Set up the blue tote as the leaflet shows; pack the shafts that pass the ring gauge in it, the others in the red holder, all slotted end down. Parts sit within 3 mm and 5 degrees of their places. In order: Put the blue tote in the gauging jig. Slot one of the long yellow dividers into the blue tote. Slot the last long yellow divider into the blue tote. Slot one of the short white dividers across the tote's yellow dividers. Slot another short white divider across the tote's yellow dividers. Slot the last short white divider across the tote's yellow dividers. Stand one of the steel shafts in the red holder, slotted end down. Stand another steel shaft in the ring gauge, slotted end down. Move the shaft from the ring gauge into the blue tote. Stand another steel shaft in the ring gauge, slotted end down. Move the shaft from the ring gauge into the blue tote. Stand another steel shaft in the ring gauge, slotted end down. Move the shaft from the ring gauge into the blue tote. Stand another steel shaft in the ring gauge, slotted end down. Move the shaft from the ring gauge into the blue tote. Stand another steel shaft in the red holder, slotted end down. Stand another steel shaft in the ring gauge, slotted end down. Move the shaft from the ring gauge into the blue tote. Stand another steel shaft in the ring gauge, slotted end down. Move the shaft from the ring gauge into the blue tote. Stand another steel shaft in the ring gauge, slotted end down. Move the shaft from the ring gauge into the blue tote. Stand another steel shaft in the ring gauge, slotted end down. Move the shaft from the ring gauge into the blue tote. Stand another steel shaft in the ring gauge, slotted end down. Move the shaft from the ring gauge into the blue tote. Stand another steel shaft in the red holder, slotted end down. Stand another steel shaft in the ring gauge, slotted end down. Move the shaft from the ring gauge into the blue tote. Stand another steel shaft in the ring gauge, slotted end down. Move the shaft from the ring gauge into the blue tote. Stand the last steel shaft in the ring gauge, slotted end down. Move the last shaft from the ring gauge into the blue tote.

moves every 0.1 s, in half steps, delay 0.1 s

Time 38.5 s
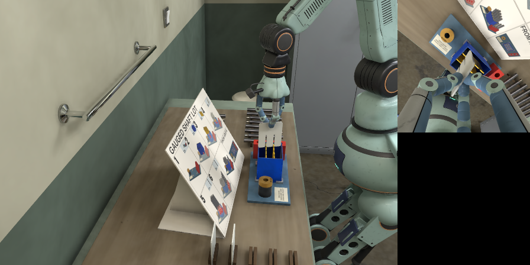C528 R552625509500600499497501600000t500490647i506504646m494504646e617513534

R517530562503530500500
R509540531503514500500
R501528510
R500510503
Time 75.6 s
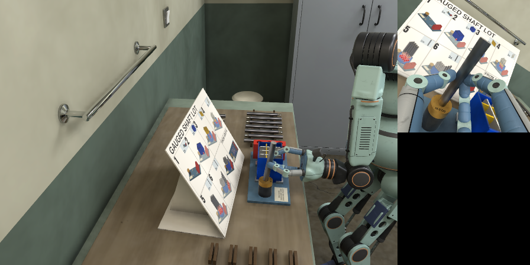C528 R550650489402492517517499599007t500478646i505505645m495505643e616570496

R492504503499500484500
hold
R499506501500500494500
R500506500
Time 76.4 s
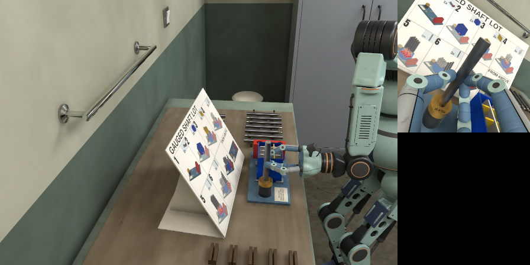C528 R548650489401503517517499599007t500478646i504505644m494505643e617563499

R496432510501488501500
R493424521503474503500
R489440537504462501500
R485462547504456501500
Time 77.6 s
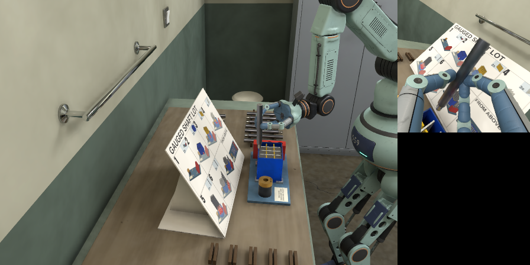C528 R543629512414503449449502586007t500478646i504505644m494505644e604540547

R507502575493462501500
R507504575496460501500
R507508575501456504500
R509514576504452507500
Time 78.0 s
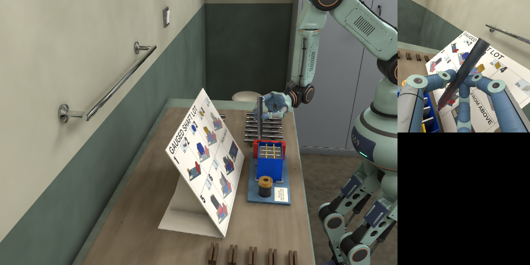C528 R545629528431500427427506569007t500478646i504505644m494505644e599542569

R507528569509450508500
R507544558511454506500
R503552537508470503500
R500550517503486500500
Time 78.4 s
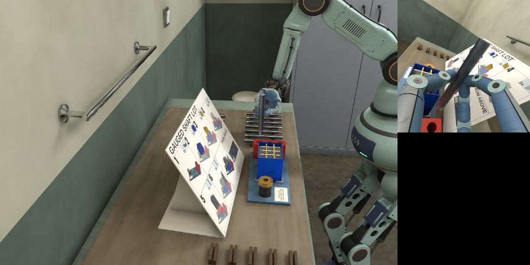C528 R548635542461503408408498539007t500478646i504505644m494505644e596550585

R500530503
R500510500
hold
hold
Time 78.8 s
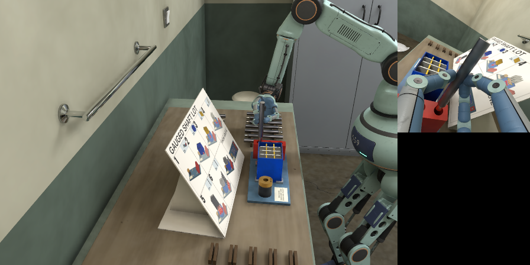C528 R548642543467504406406498533007t500478646i504505644m494505644e593557588

R497500503497500500500
R494504506494500500500
R496512504
R499518501
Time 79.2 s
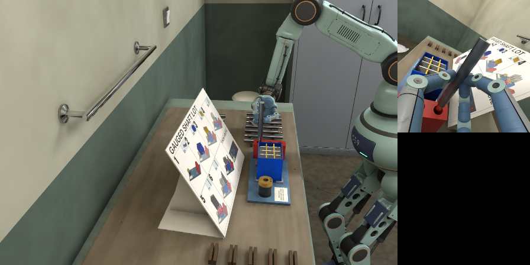C528 R547642544467502406406499533007t500478646i504505644m494505644e592558589

R500514500
hold
hold
hold
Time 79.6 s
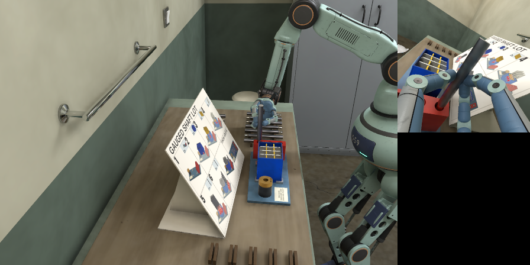C528 R547645544466502406406499533007t500478646i504505644m494505644e591561589

R500504497506500497500
R500508494513500496500
R499508493514500494500
R499506493513500496500
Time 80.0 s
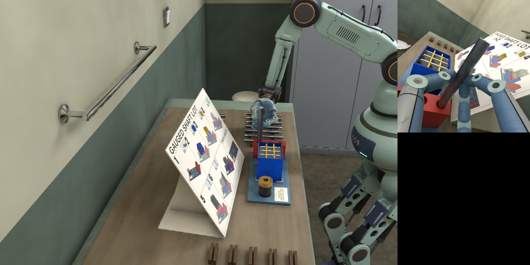C528 R547646544467508406406499534007t500478646i504505644m494505644e591559589

R499506493508500497500
R497504494504500499500
R499506499496500501500
R503506506487500504500
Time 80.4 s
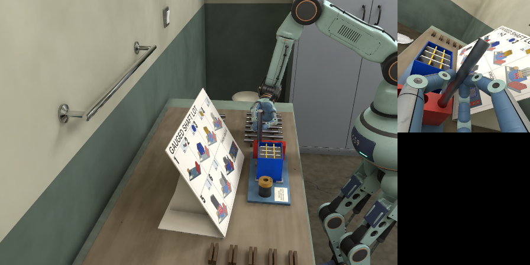C528 R547648542467513407406499533007t500478646i504505644m494505644e592557587

R503508511483500506500
R504508513483500506500
R503506508
hold
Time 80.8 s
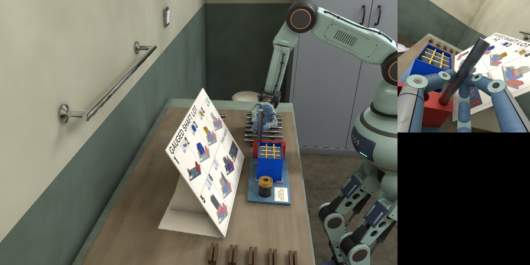C528 R547649544467501406406499533007t500478646i504505644m494505644e589564590

hold
R501506499
R500510500
R500512500510500496500
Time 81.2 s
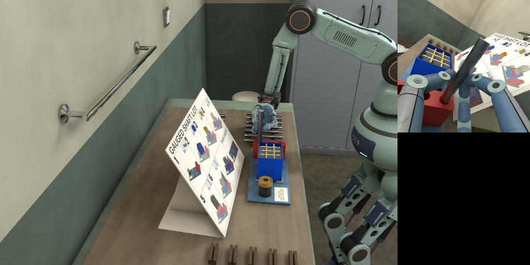C528 R547650544467501406406499533007t500478646i504505644m494505644e589566590

R500514500521500493500
R501514499528500491500
R501512499530500490500
R500512500528500489500
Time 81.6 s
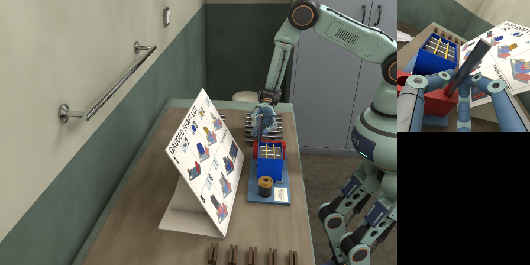C528 R547654544467517407406498533007t500478646i504505644m494504644e591561589

R501512501527500490500
R501508501523500491500
R500504500517500494500
hold
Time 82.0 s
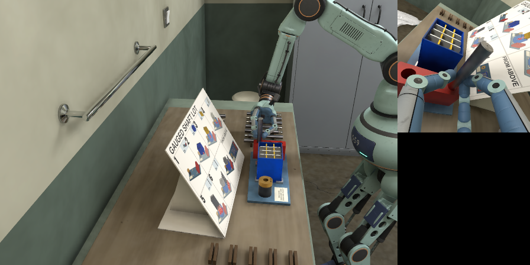C528 R547657544468535412406499533007t500479646i504505644m494505644e594554586

hold
hold
R501500501t500504497i497495498m502497500
Rt500491500i503499502m497500503
Rt500489499
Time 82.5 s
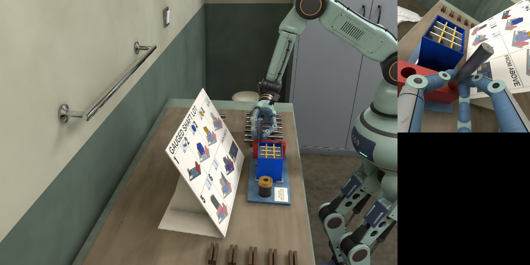C528 R547657544468537413406498533008t500478646i504505645m494505644e595552585

Rt500489500
R500500500t500498500i502498501
Rt500505501i503497502
Rt500507500i503496501
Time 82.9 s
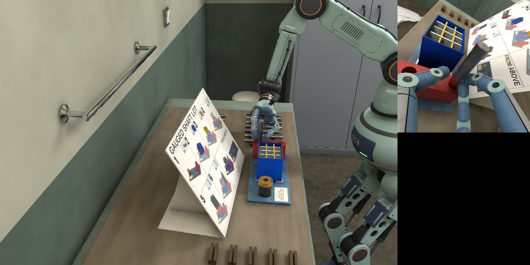C528 R547657544469538413406498533018t500467645i506505646m491505647e595552585

Rt500505500i503495500
Rt500503500i501495499
Ri500495498
Rt500502500i498496497
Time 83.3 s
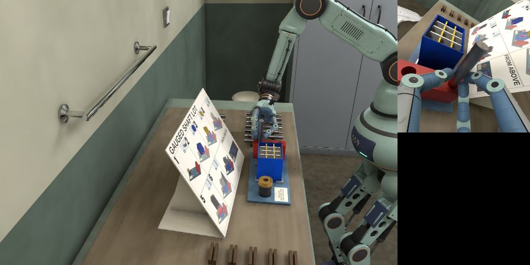C528 R547657544469538413406499533014t500474646i508504648m491505647e595552585

Rt500504499
R503498503t500503499i498498498
R509486520t500501500i500499500
R516472544501504499500t500498500i502500501m499501500
